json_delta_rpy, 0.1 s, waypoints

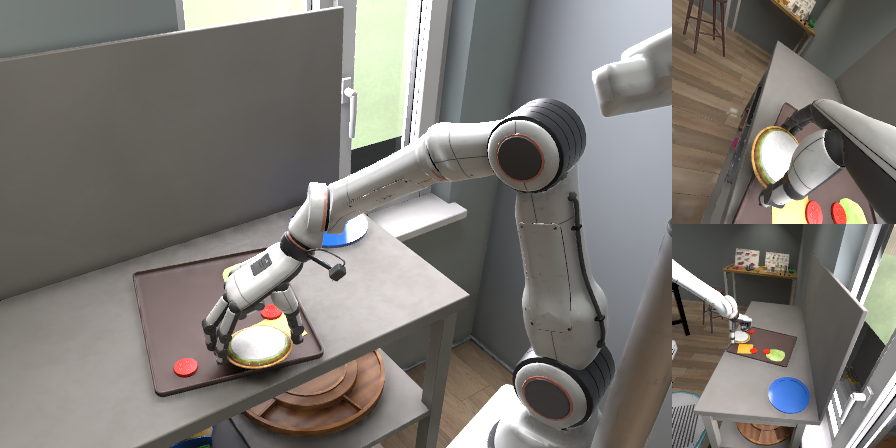R 560 150 52, 0 0 -100, 51 86 0, 124, tips 22 -4 177, 34 140 179, 9 141 178, -14 60 80, -31 59 73. Camera -138 759 907, 55 -64 -54, -75 -66 2

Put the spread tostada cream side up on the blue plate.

{"arm": {"position": {"x": 0.2, "y": -0.2, "z": 0.9}, "rotation": {"roll": -0.4, "pitch": 0.1, "yaw": -0.4}, "grip": 0.80, "thumb": {"thumb_x": 0.0, "thumb_y": 6.3, "thumb_z": 0.9}, "index": {"index_x": 0.0, "index_y": -2.3, "index_z": 0.5}, "middle": {"middle_x": 0.0, "middle_y": -3.6, "middle_z": 0.3}, "ring": {"ring_x": -0.1, "ring_y": 1.0, "ring_z": -0.2}, "little": {"little_x": 0.6, "little_y": -0.1, "little_z": 0.0}}}
